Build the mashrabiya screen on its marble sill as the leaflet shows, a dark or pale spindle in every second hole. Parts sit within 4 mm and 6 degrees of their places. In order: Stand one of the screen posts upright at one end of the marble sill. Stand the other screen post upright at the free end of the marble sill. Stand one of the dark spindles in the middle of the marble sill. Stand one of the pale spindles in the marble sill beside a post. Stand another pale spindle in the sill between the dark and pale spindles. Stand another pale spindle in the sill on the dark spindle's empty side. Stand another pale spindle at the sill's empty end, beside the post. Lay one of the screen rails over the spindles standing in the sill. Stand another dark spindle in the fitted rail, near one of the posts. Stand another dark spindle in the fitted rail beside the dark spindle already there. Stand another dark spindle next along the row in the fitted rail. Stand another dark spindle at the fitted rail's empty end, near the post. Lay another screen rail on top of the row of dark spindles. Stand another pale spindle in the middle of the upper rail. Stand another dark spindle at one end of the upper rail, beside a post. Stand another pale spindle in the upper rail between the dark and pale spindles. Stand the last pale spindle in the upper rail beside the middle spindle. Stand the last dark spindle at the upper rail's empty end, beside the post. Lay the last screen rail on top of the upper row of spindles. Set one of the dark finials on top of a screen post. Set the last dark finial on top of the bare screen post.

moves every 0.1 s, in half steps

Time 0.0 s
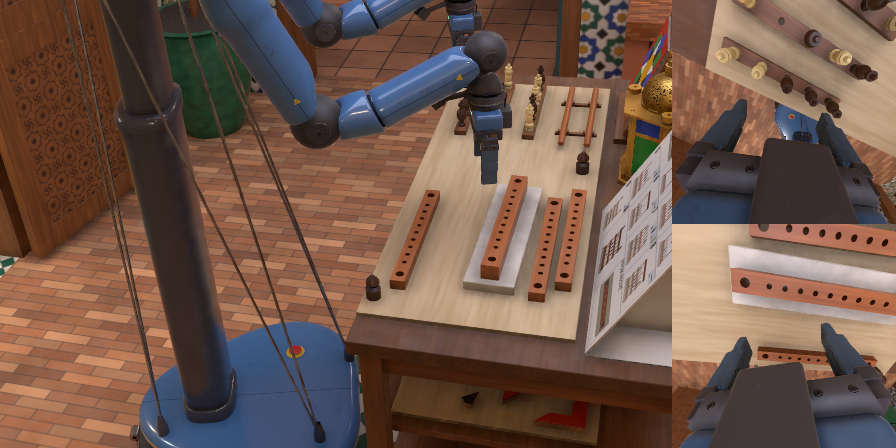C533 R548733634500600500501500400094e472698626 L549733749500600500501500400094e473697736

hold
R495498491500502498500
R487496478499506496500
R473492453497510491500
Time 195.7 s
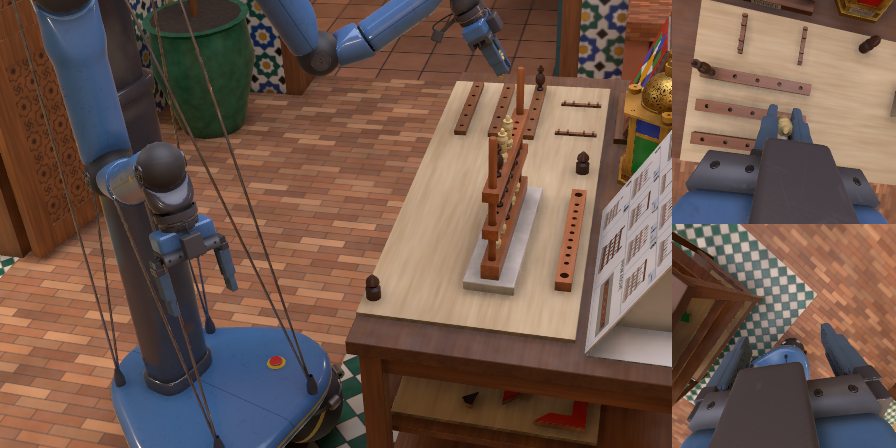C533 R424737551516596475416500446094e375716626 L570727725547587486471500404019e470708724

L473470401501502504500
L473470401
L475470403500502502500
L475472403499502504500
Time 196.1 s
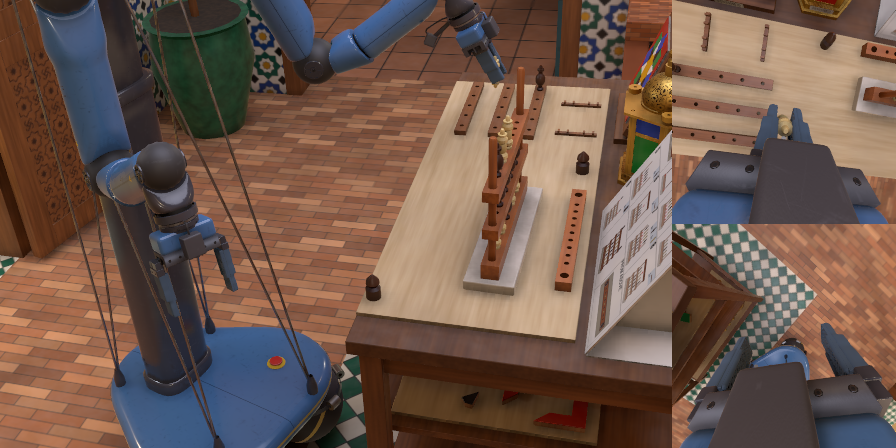C533 R424737551516596475416500446094e375716626 L564721703545588486470501405019e468709717

L475470403499500504500
L475470403501500504500
L475470403
L473470403500502502500
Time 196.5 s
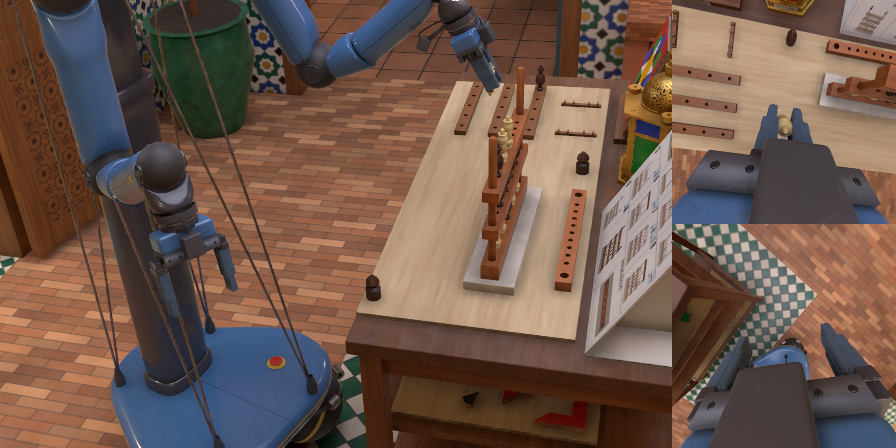C533 R424737551516596475416500446094e375716626 L558714681543589487470501405019e470707708

L473472403499502504500
L473470403
L473470403501500504500
L475470403
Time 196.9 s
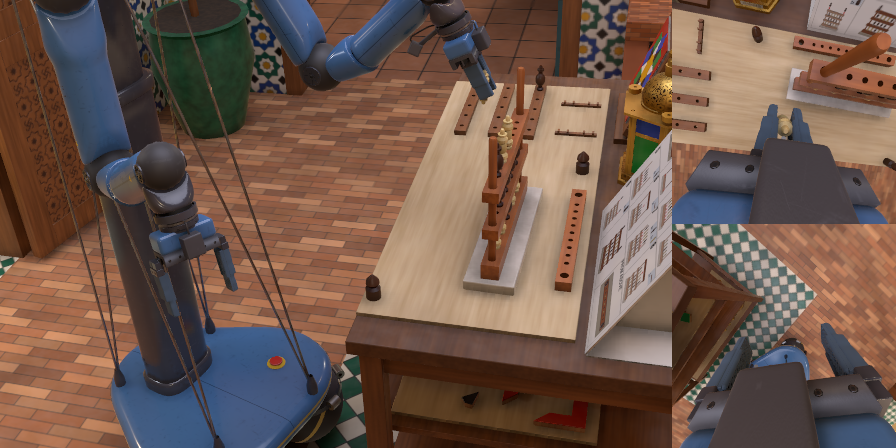C533 R424737551516596475416500446094e375716626 L552708659540591488469501405019e473704698

L475470403500502502500
L477472401499502504500
L489476401
L507482402502502502500
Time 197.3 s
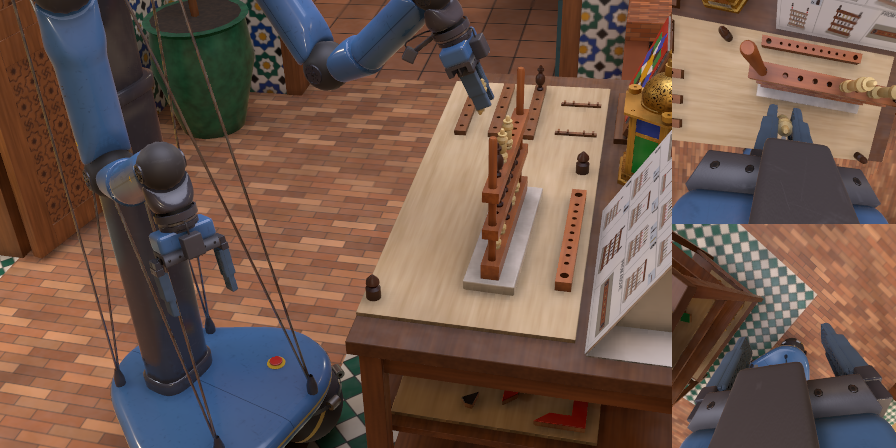C533 R424737551516596475416500446094e375716626 L549702638538592488469501405019e476698686

L537496417
L559508434500500502500
L555512460
L539510482
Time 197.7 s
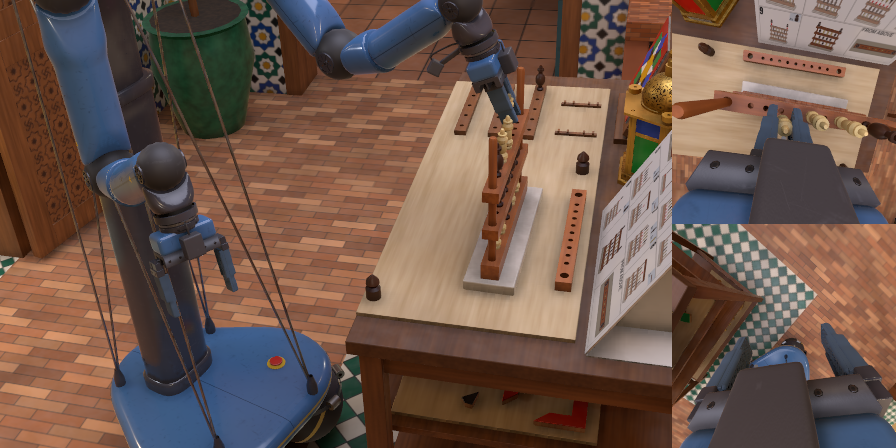C533 R424737551516596475416500446094e375716626 L560704625537592489468501405019e483688676

L521504495
hold
L500498502
hold
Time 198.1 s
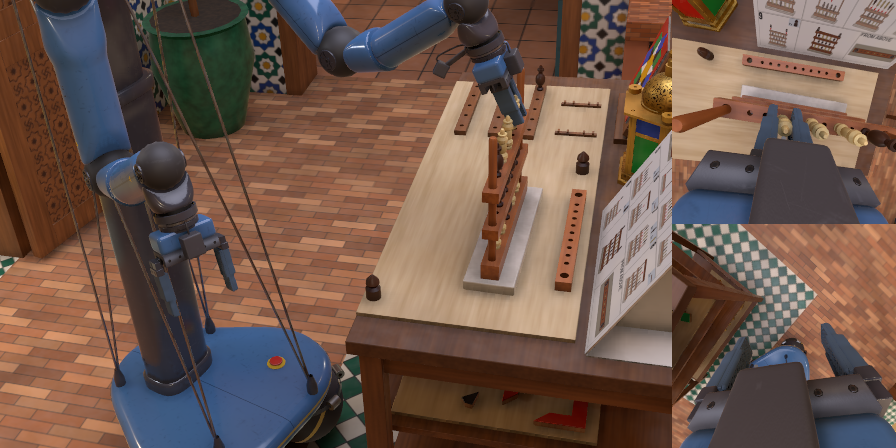C533 R424737551516596475416500446094e375716626 L561704624537592488468501405019e485687676

L500500500498500498500
L500502502497500495500
L499506504497500491500
L497510504497500491500
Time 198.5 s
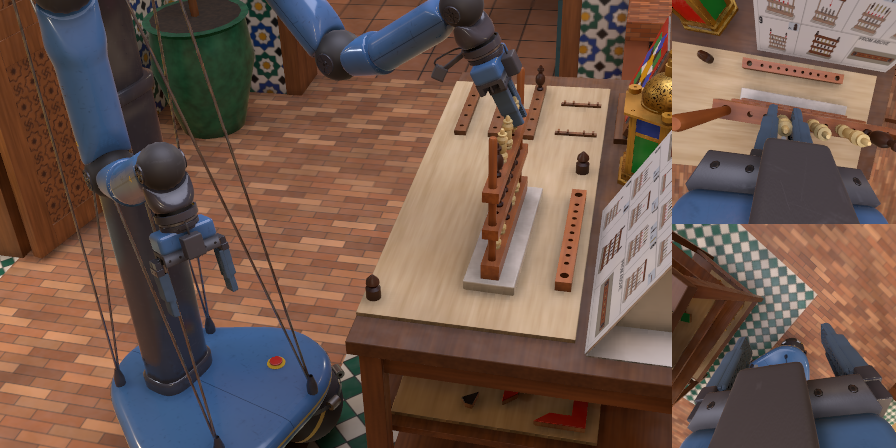C533 R424737551516596475416500446094e375716626 L561705625541590486468500405019e483689677

L498512502497500493500
L500514500
L500514500
L500508500
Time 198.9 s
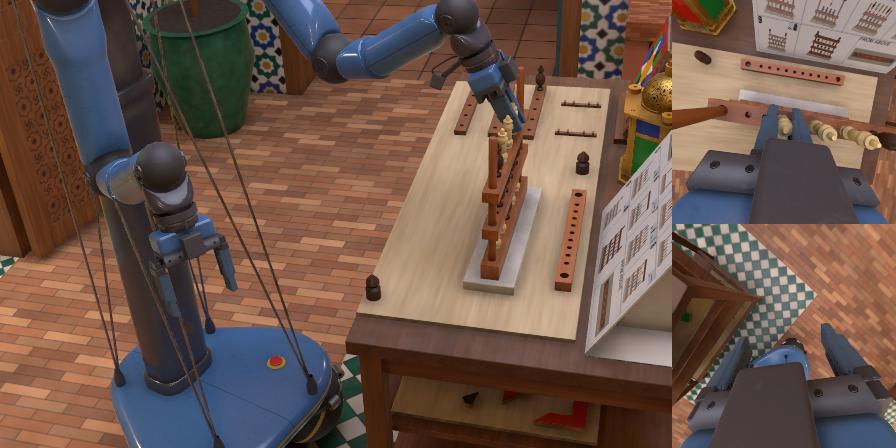C533 R424737551516596475416500446094e375716626 L561708625543589485468500405019e481692679

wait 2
L500500502500500500511
hold
L500500500
hold
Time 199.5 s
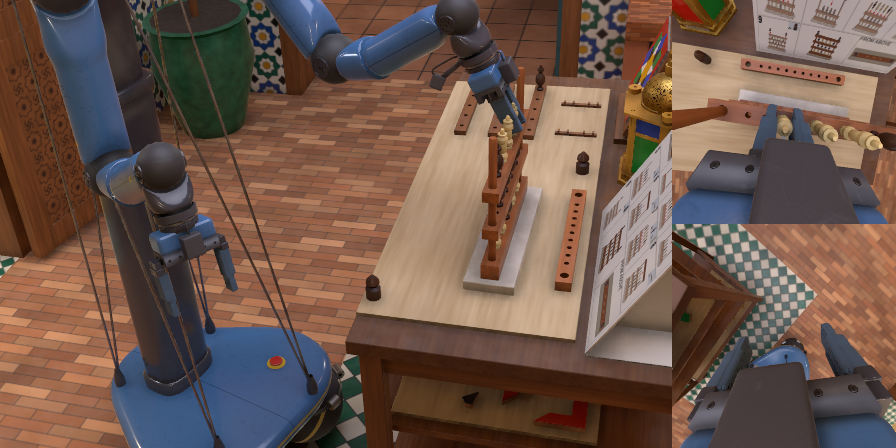C533 R424737551516596475416500446094e375716626 L561708625543589485468500405028e481692679

hold
hold
L496498501
L485490506
L470480511
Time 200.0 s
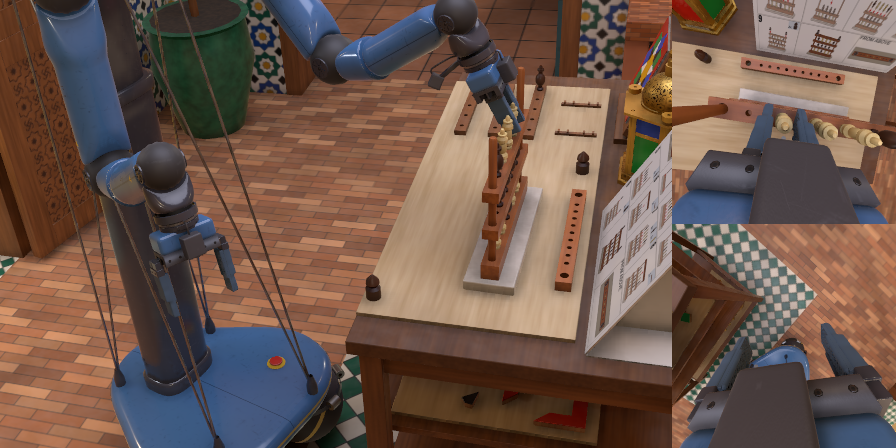C533 R424737551516596475416500446094e375716626 L560707625543589485468500405030e480692679

L448468524
L433462538500500500510
L452476559500500498500
L482496578
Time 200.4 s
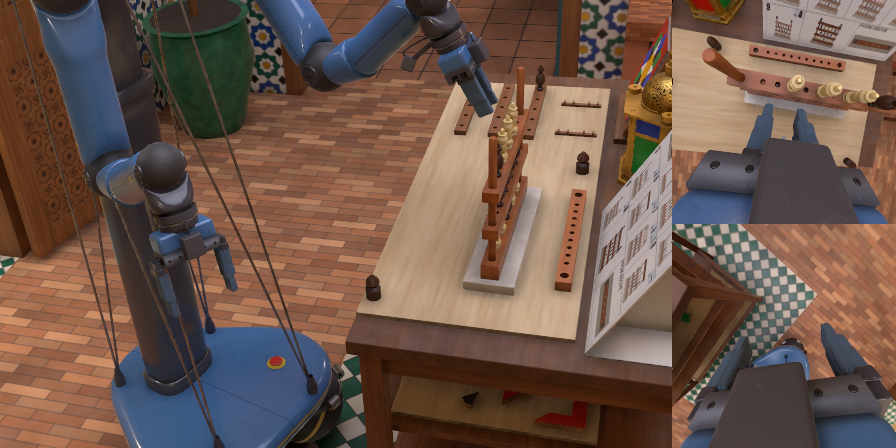C533 R424737551516596476416500446094e375716626 L548701634544589485468500405030e475698683

L512516593498500498500
L531528600499500496500
L537532601499498496500
L537532601499498496500
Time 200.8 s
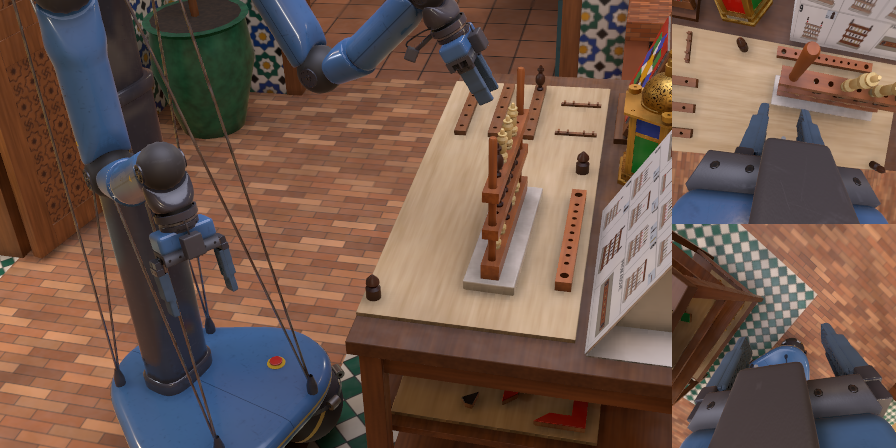C533 R424737551516596475416500446094e375716626 L553706655546587484469499405040e472704696

L535530601499500494500
L535530601499500494500
L535530601499498496500
L537532599499498496500
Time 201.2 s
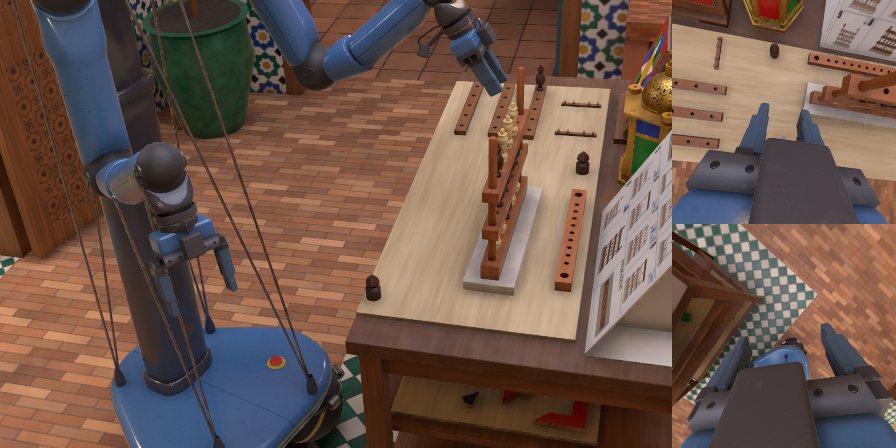C533 R424737551516596476416500446094e375716626 L561713677550585483469499405040e469708707

L537532599501500496500
L535532599501500494500
L535530601499498494500
L535530601499498496500
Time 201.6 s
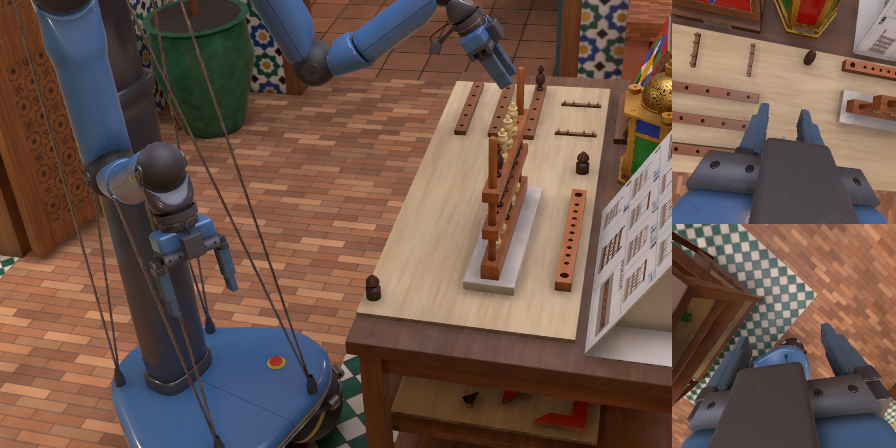C533 R424737551516596476416500446094e375716626 L569720699553583483469500405040e468709715

L535530599499500496500
L535530599499500494500
L537530601499498494500
L537530601499498494500
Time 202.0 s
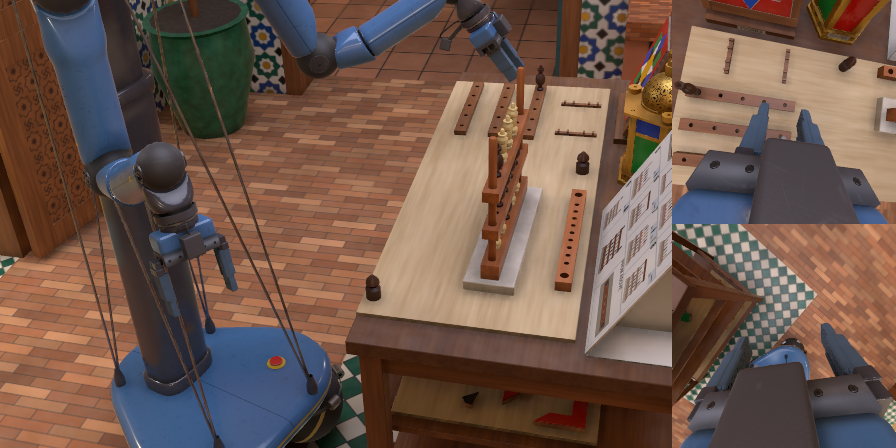C533 R424737551516596475416500446094e375716626 L577727721556581482470500405040e470708723

L535530599
L535530601499498496500
L535530601499498494500
L535532599
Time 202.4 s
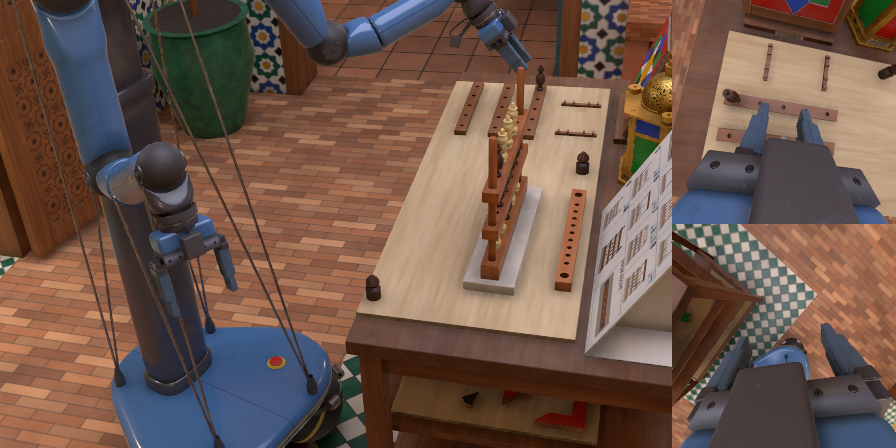C533 R424737551516596475416500446094e375716626 L585734744559579481470500405040e476704731

L534536594501500496500
L531540586499498494500
L521538558
L509532530
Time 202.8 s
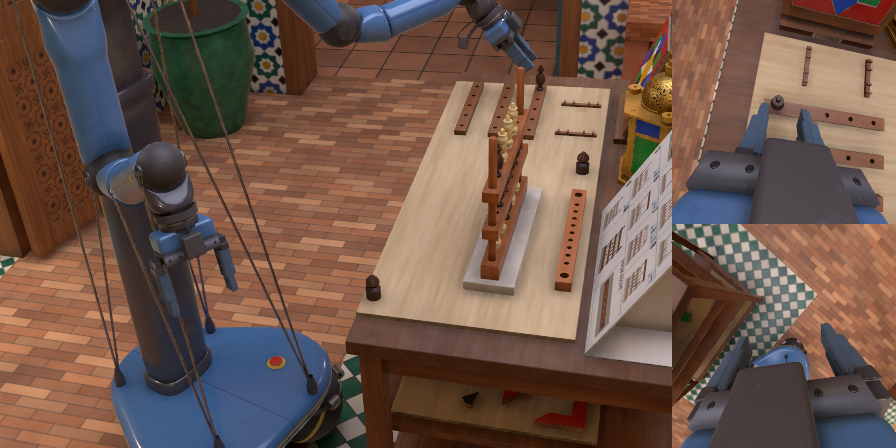C533 R424737551516596475416500446094e375716626 L591743762562577481471500404040e482698740

L503518509
hold
hold
hold
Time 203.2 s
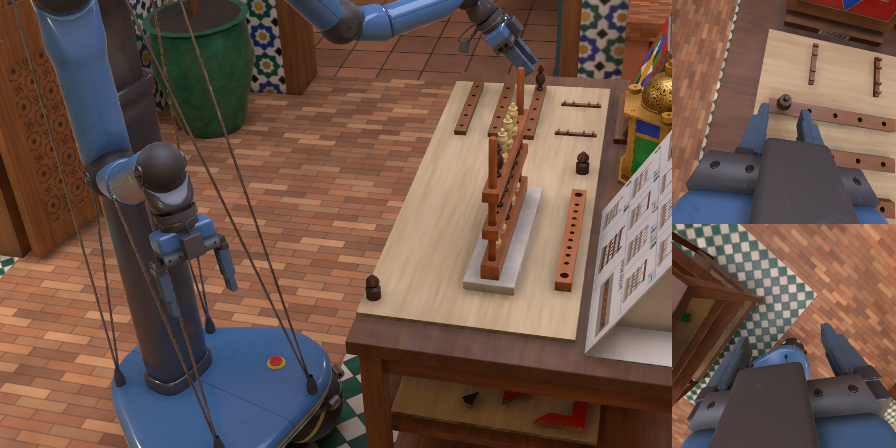C533 R424737551516596475416500446094e375716626 L592745763562576481471500404040e483698741

L508510499
L517522497
L526530492
L530534491
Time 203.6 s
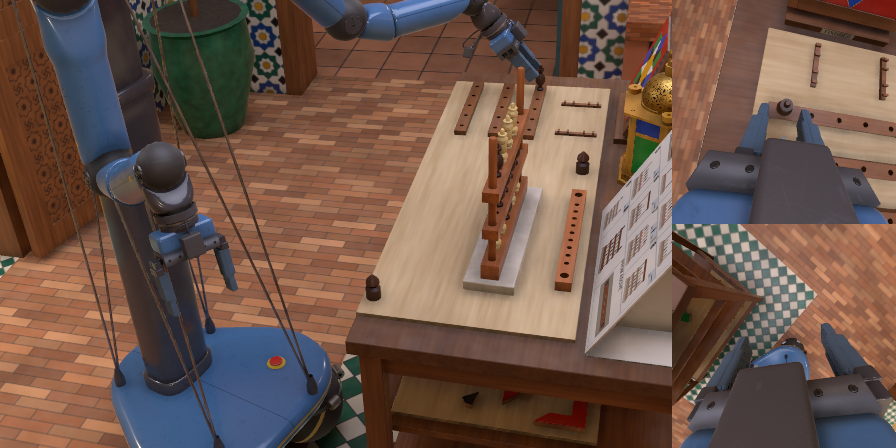C533 R424737551516596475416500446094e375716626 L595749762562577481471500404040e486695741

L526532492
L517524493
L509510497
hold
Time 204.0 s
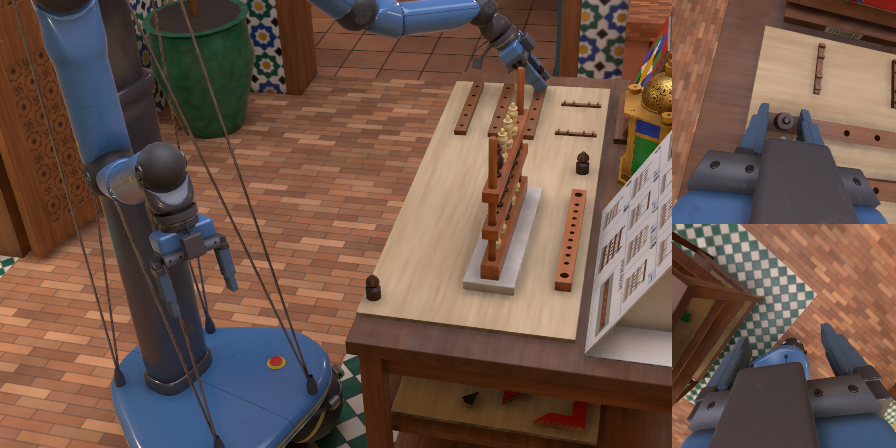C533 R424737551516596475416500446094e375716626 L599755760562577481471500404040e491691742

L500498500
L498500500500500500461
hold
L500500500
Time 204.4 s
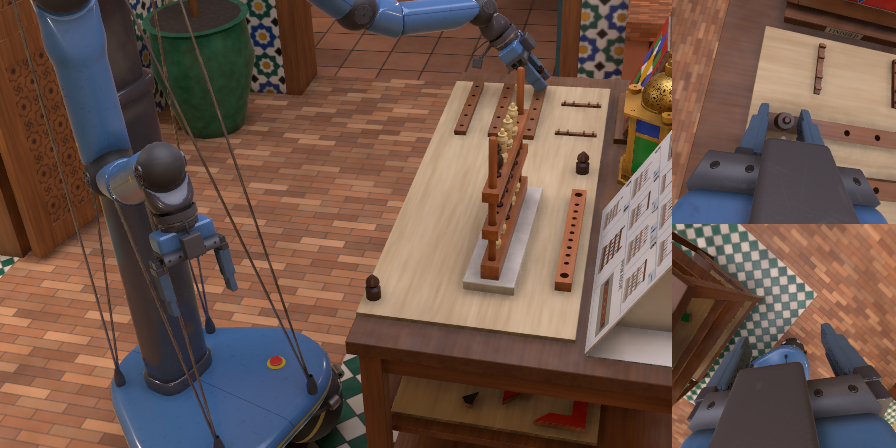C533 R424737551516596475416500446094e375716626 L599755761562577481471500404040e491691742

hold
hold
hold
hold
hold
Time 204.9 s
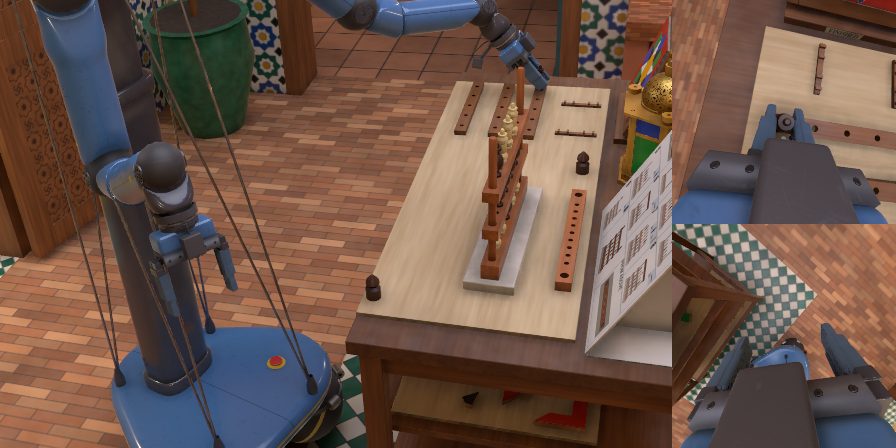C533 R424737551516596475416500446094e375716626 L599755761562577481471500404023e491691742

L500484500
L498464498
L494438489
L486420473
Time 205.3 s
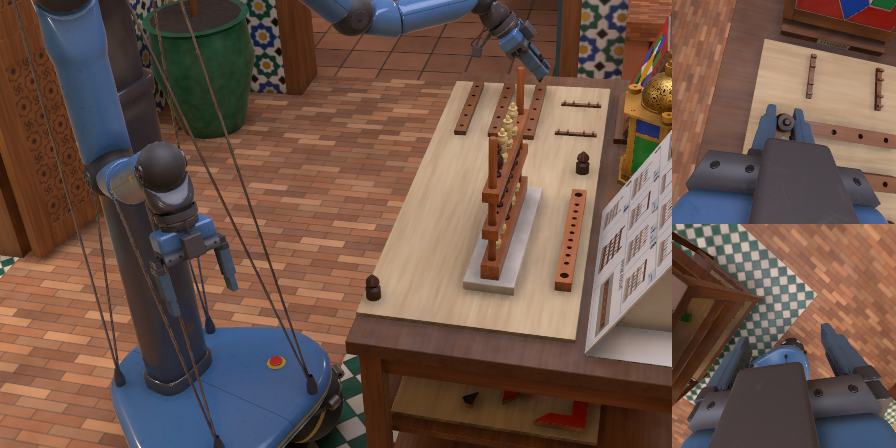C533 R424737551516596475416500446094e375716626 L598745759562577482471500404022e489693741

L474428447500496500500
L463446425500494500500
L457460412500494500500
L456466410500494500500
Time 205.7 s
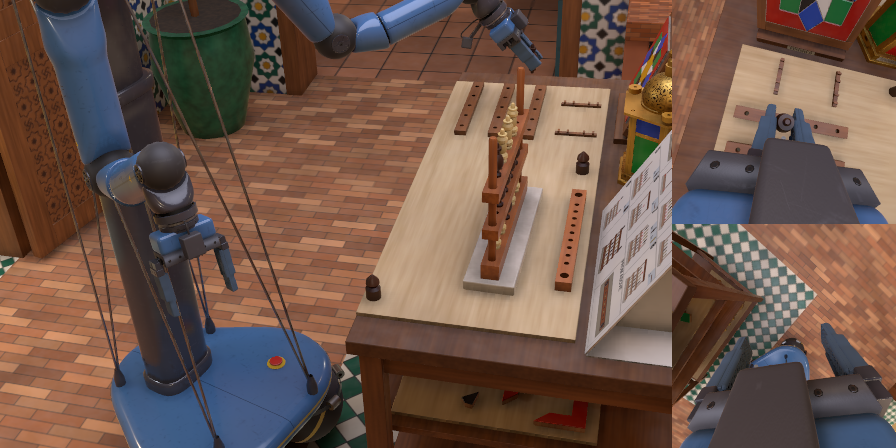C533 R424737551516596475416500446094e375716626 L590733743562577485476501403022e479702732

L456470410498494502500
L456472410498494502500
L454470410500492500500
L454470408500492500500
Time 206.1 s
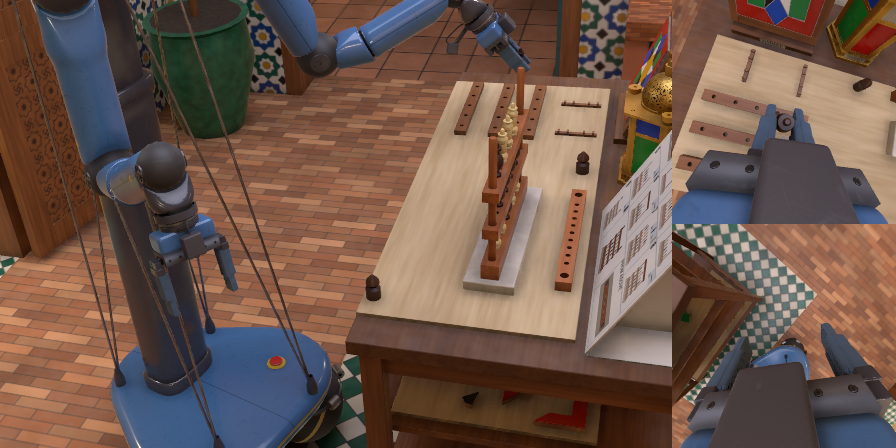C533 R424737551516596475416500446094e375716626 L580726723563577488481500402022e470708723

L456470408500494500500
L456470410500494500500
L456468410500494500500
L455470412498494502500
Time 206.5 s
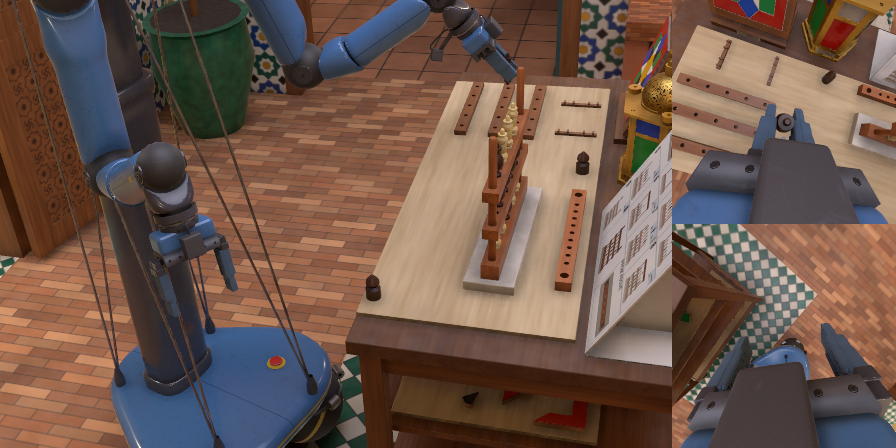C533 R424737551516596475416500446094e375716626 L570719703564577492486501401022e463711716

L455470412498494502500
L456470410500494500500
L456468410500494500500
L456468410500494500500
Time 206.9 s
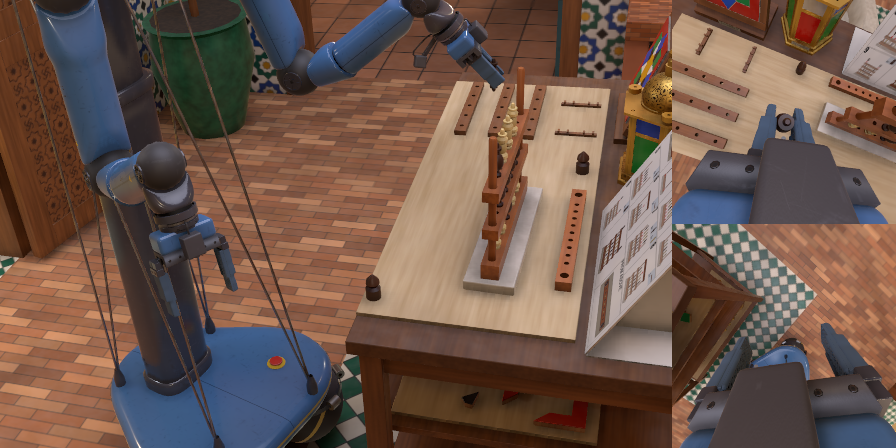C533 R424737551516596475416500446094e375716626 L560712683564577495492500400022e460711709

L456468410500494500500
L456470410500492502500
L455470412500492502500
L457468412500494500500
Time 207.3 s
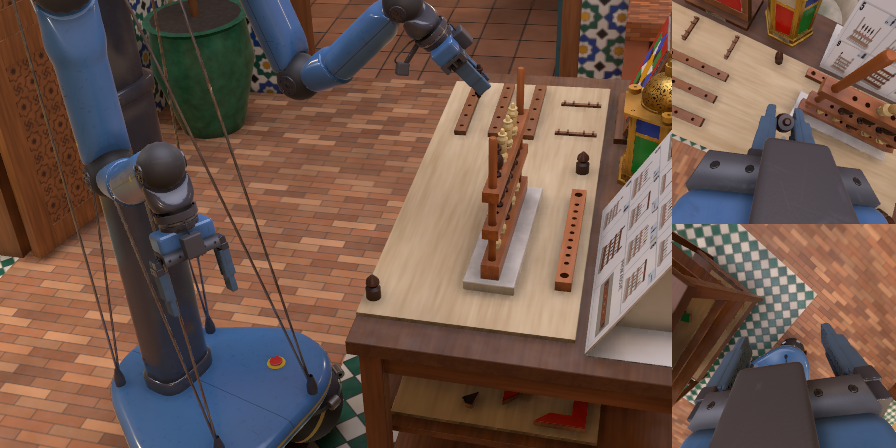C533 R424737551516596475416500446094e375716626 L550706663564577499497500400022e461710701

L461470411500494500500
L474474411500494500500
L507484420500496500500
L541498432498498502500
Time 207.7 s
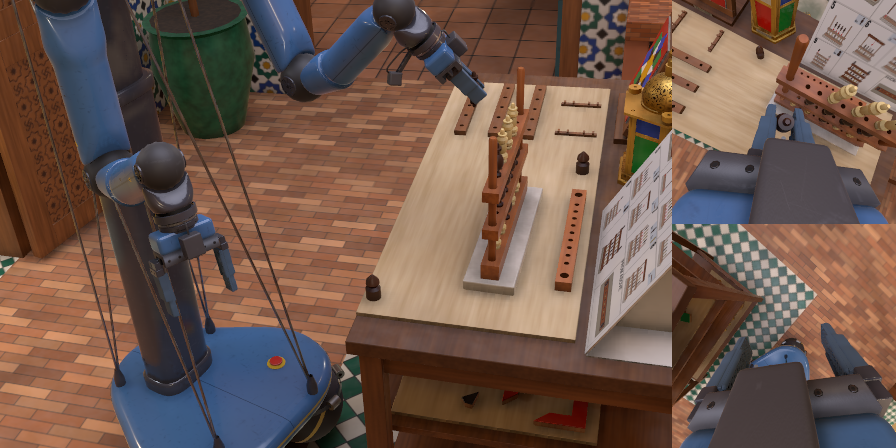C533 R424737551516596475416500446094e375716626 L548701645564577502502501400022e464705689

L571510450498498502500
L582516466
L568514478
L544508489
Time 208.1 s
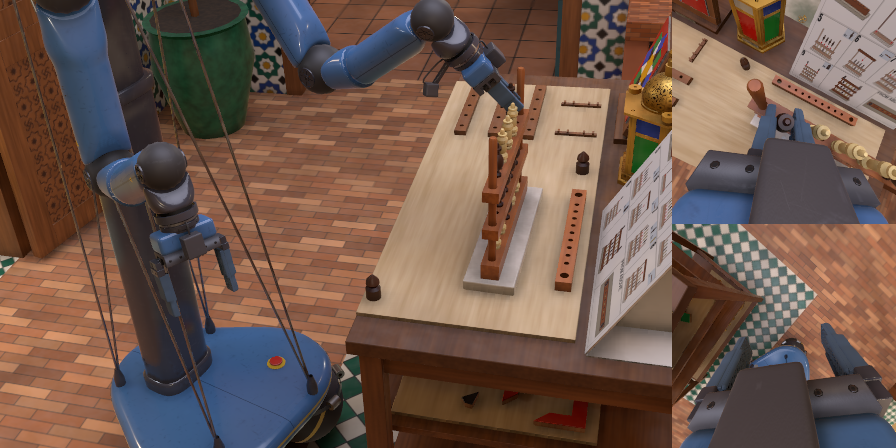C533 R424737551516596475416500446094e375716626 L563704637563578502503500400022e473698682

L521502497
hold
hold
hold
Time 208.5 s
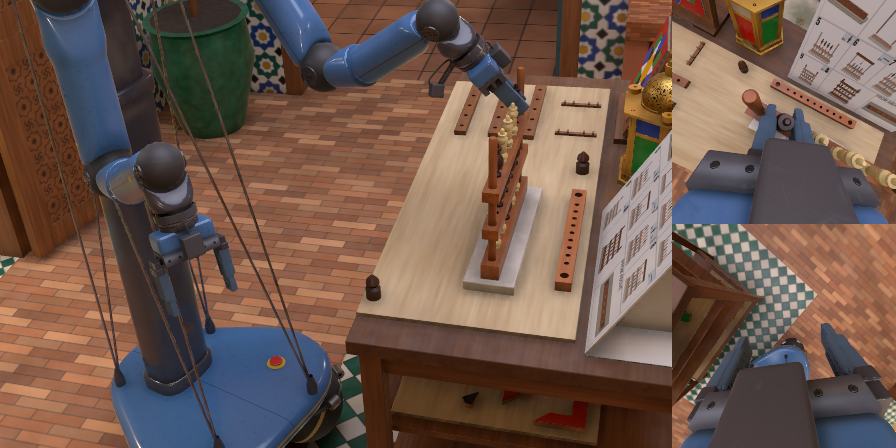C533 R424737551516596475416500446094e375716626 L565704637563577501502500400022e475697682

L502508500
L502514500
L502518500
L500516500
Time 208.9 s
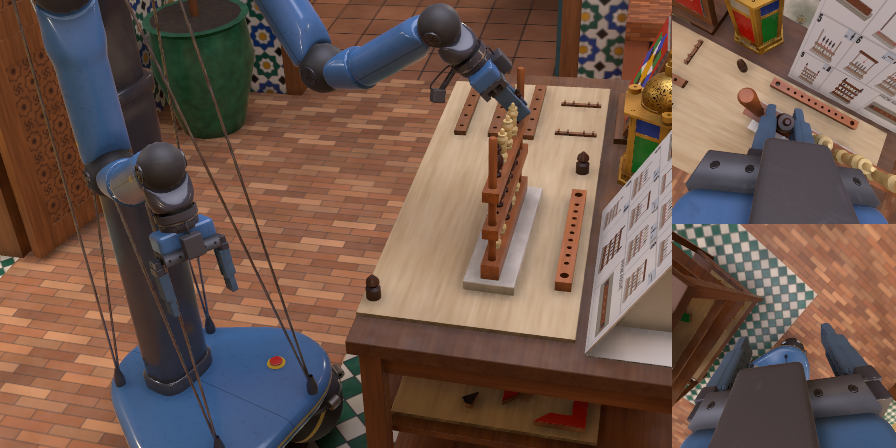C533 R424737551516596475416500446094e375716626 L565707637563577501502500400022e474698683

L500510500
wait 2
L500500500500500500510
L500500500500500500505
hold
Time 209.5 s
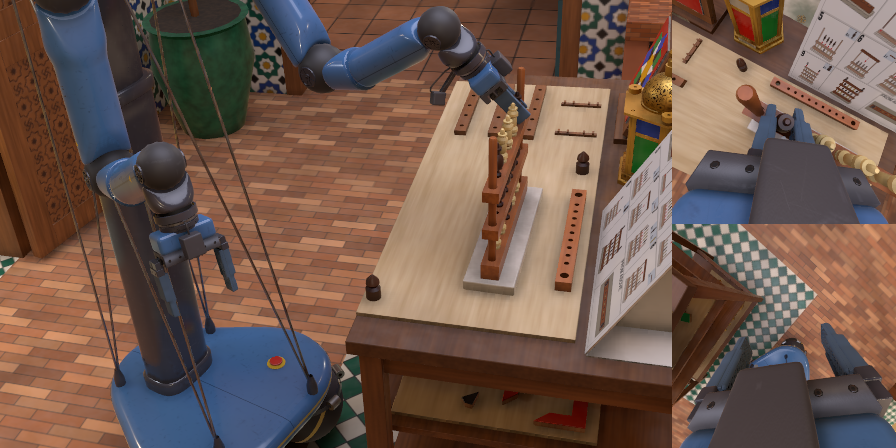C533 R424737551516596475416500446094e375716626 L565708637563577501502500400022e474698683

hold
hold
hold
L498498502
L486492500
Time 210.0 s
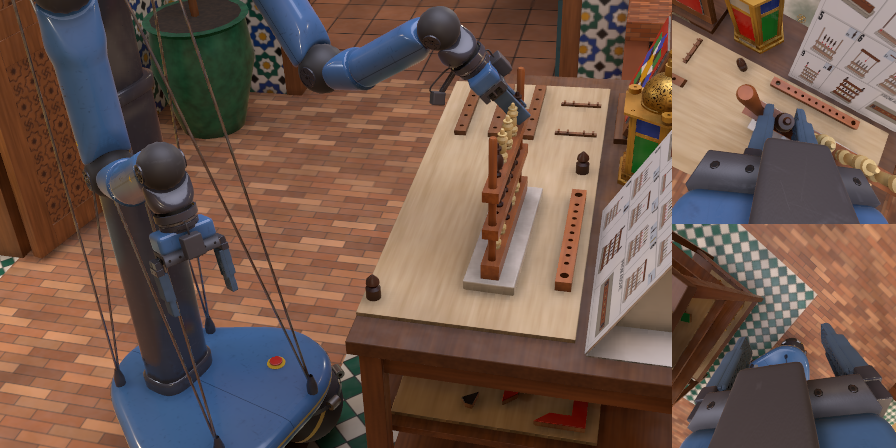C533 R424737551516596475416500446094e375716626 L565708637563577501502500400027e474698683

L472484500
L449470500500502500500
L436464506500504500500
L446474520500510500500
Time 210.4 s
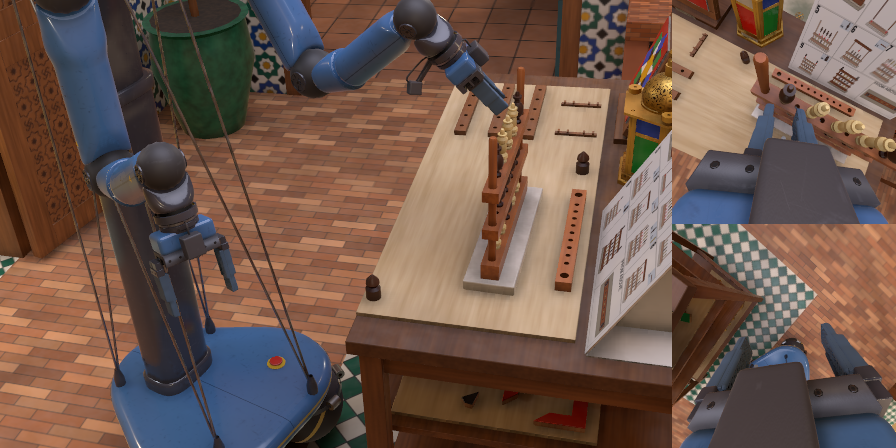C533 R424737551516596475416500446094e375716626 L554702638564577499499500400027e469701684

L470490536500518500500
L502512553500526500500
L525528563500532500500
L534536566500534500500
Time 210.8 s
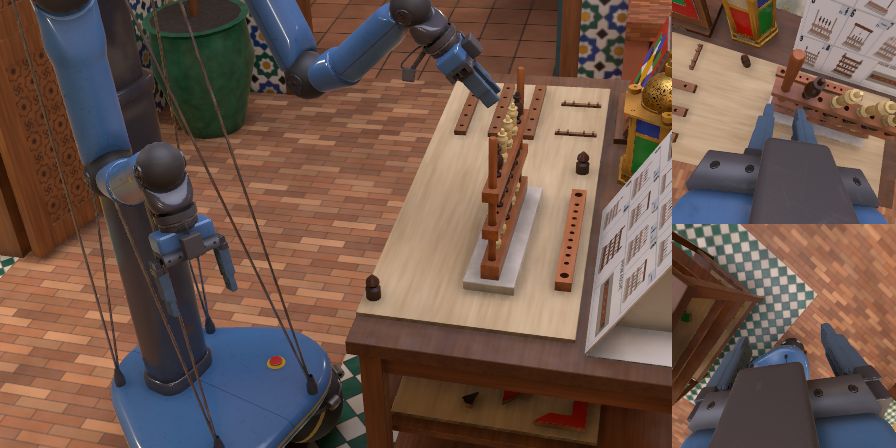C533 R424737551516596476416500446094e375716626 L555705649562577486478500402027e466706694

L534536564498534498500
L532534564498534498500
L532534564500536500500
L532534564500536500500
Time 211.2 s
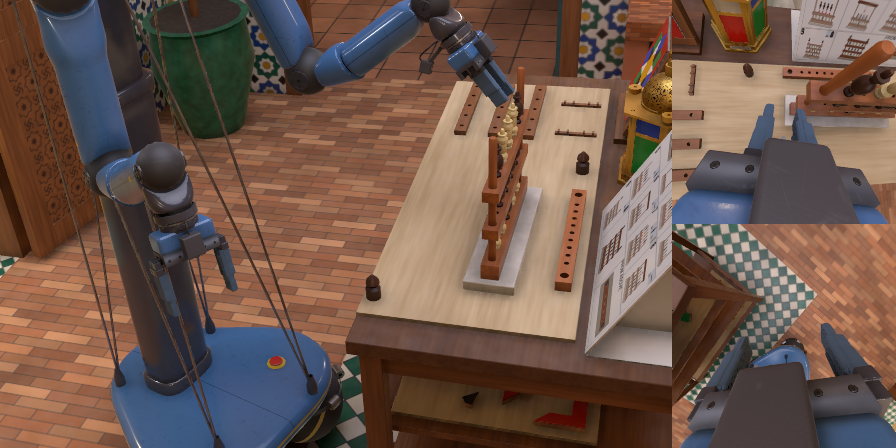C533 R424737551516596475416500446094e375716626 L562713664556577469453499412027e465709705

L532534564498534498500
L532536564498534498500
L532536564500534498500
L532534564500534498500
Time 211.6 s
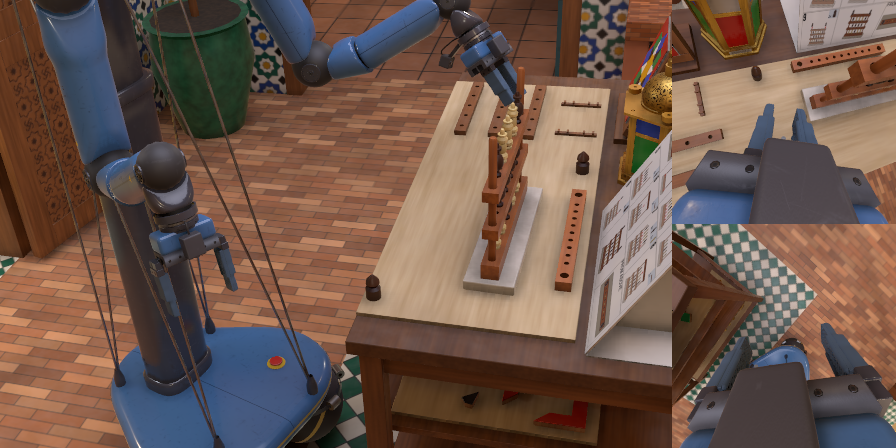C533 R424737551516596475416500446094e375716626 L569721678547576455432499427027e468709713

L530534566500536500500
L530534566500536500500
L530532564500532498500
L522524550500524498500
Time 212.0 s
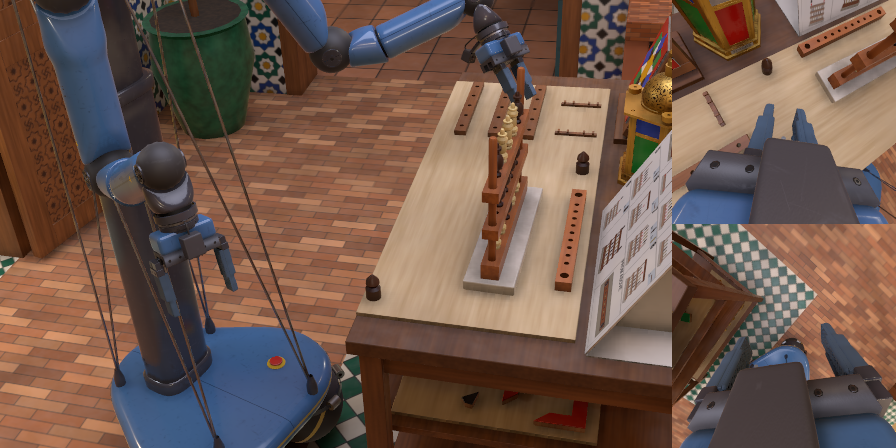C533 R424737551516596475416500446094e375716626 L576728692535575444416499447027e477704720

L515516533500516498500
L506508515
hold
hold
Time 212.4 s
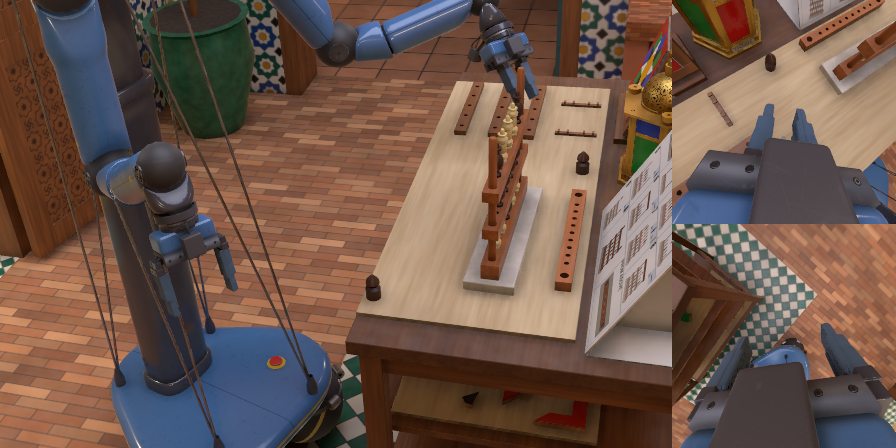C533 R424737551516596475416500446094e375716626 L577730695532575442413500451027e480702722

hold
B500501499
B500505492
B502513478
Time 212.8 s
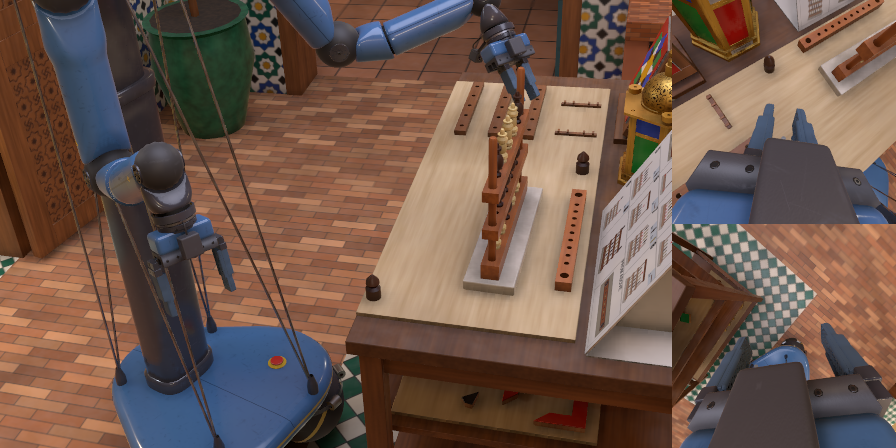C533 R422737552516596475415500447094e375716627 L578730692532575442412500452027e481703722

B504522463
B505531450
B506537440
B507540433
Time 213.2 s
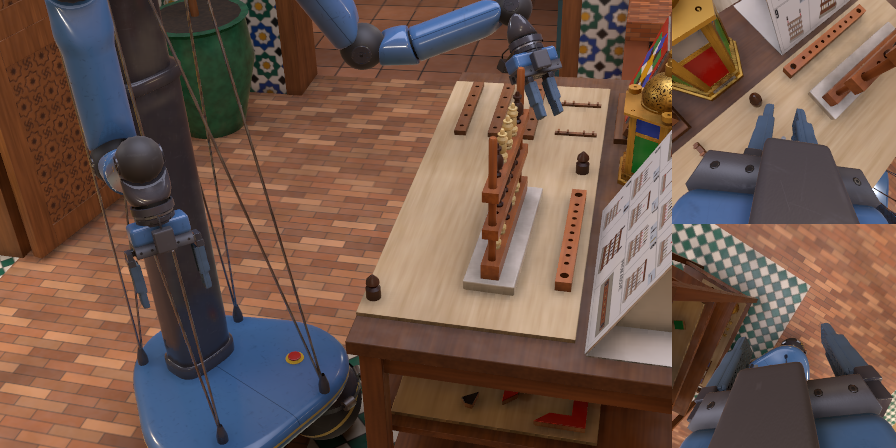C533 R410737558511596473408500462094e375716638 L587730671522575437406500467027e494703717

B508540431
B507539433
B507536438
B506531447
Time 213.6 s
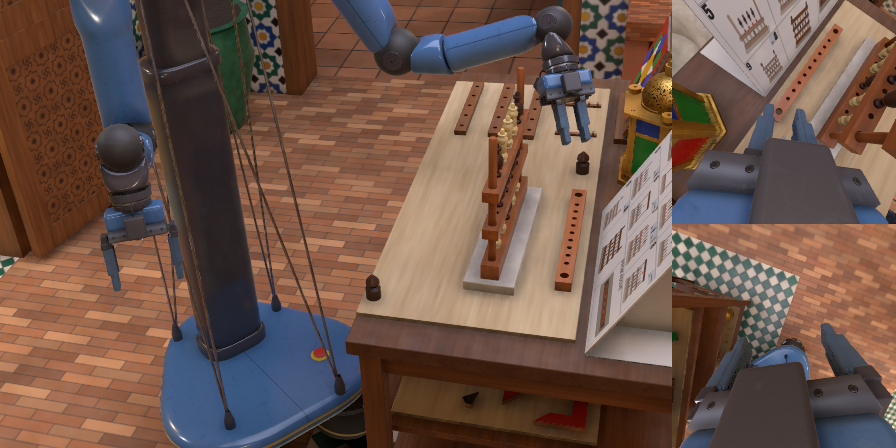C533 R397737568506596471402500481094e379716653 L593730644509575434401500486027e511703706

B504524459
B502515473
B501506488
hold
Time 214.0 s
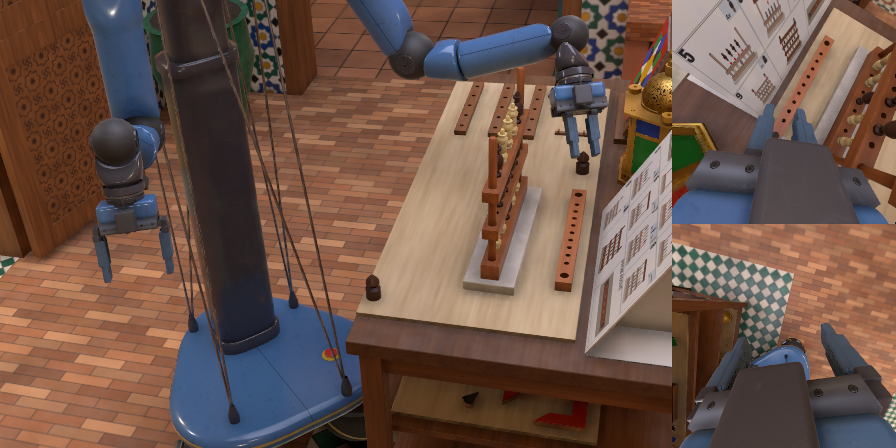C533 R394737571504596471401500487094e382716660 L594730634504575434400499493027e518702700

hold
hold
L502500500
hold
